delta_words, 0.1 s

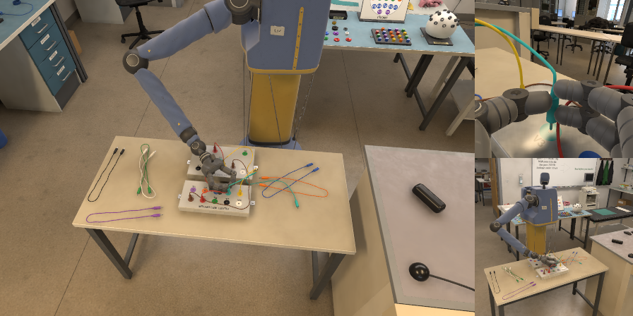R -42 1169 803, 57 14 -81, -82 -1 -58, 1, tips 0 -13 160, 15 9 161, -15 12 161. Base. Camera 1249, 0 77 64, 100 0 0

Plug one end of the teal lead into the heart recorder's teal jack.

R right 2 down 5 near 2 tipaway 0 close 1t500525480i500479485m500477485 B500500500
